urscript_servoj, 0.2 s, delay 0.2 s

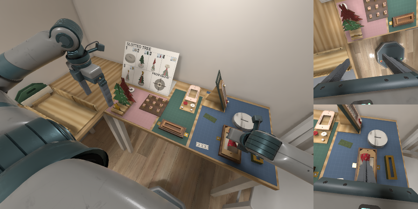R joints 60 40 -85 129 -151 89 85, 568 -151 81, 57 2 -82, 3 -100 0, 2. L joints -14 80 34 139 99 -111 46, 324 460 263, 0 0 -100, 0 -100 0, 128. Torso joints 749. Base. Camera 120 40 669, 56 33 -76, 51 -86 0
servoj([1.0525, 0.7044, -1.4847, 2.2552, -2.6397, 1.5615, 1.4801]) # right
rq_move(252) # right
servoj([-0.2420, 1.3904, 0.5965, 2.4263, 1.7226, -1.9301, 0.8085]) # left
rq_move(0) # left
set_torso([0.749])
set_base([0.000, 0.000, 0.0000])

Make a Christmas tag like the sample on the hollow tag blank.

servoj([1.0294, 0.7106, -1.4948, 2.2389, -2.6685, 1.5391, 1.4760]) # right
rq_move(255) # right
servoj([-0.2423, 1.3916, 0.5953, 2.4265, 1.7220, -1.9291, 0.8091]) # left
set_base([0.000, 0.000, 0.0001])
